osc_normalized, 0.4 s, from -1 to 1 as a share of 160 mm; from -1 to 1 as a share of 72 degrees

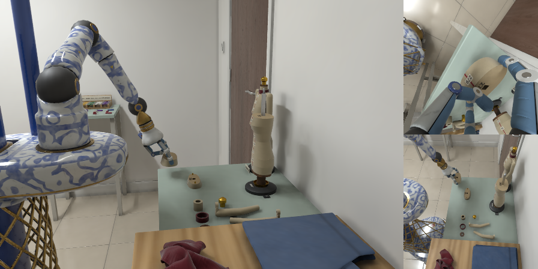R 342 361 70, 35 3 -93, 93 5 36, 90, tips 0 27 99, 58 30 148, -59 31 147. Base. Camera 331 -967 533, 13 96 -26, 99 -14 -2

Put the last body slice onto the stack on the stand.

[0.310, -0.189, 0.430, -0.005, 0.000, -0.005, -0.06, 0.000, 0.000, 0.000, 0.000, 0.000, 0.000, 0.000, 0.000, 0.000, 0.000, 0.000, 0.000]
